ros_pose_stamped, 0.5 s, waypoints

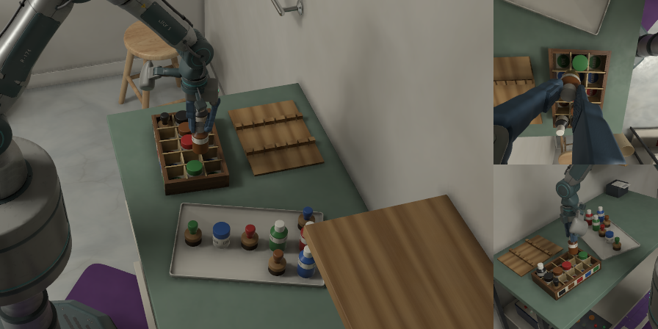R 546 -63 172, -1 -1 -100, -80 60 0, 23. Base. Camera -155 -1238 1432, 42 56 -72, 82 -57 4
pose: {position: {x: 0.5462, y: -0.0635, z: 0.1720}, orientation: {x: 0.449, y: -0.894, z: 0.001, w: 0.006}}
gripper: {position: 0.0234}
base: {forward: 0.0000, left: 0.0000, turn_left: 0.000}

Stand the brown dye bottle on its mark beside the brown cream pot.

pose: {position: {x: 0.6154, y: 0.0336, z: 0.1627}, orientation: {x: 0.449, y: -0.894, z: 0.002, w: 0.001}}
gripper: {position: 0.0186}
